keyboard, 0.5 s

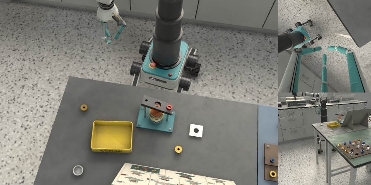R -133 1163 924, 0 100 0, -99 0 -16, 26, tips 0 -20 200, 17 10 200, -17 9 199. Base. Camera 2065, -1 87 49, 100 1 0

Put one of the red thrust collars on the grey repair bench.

> d14 f29 w4 i1
